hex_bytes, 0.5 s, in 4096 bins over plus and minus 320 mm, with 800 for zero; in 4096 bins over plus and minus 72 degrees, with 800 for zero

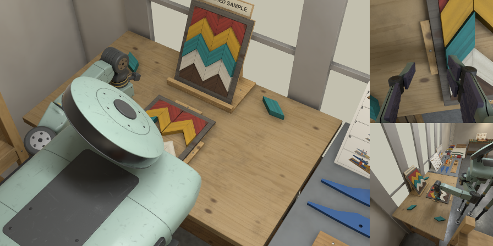R -258 1254 1191, 1 100 0, 70 -1 -71, 55. Base. Camera 2177, -3 74 67, 100 3 0

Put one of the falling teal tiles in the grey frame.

6104EF80E8068054FD8A0800800800
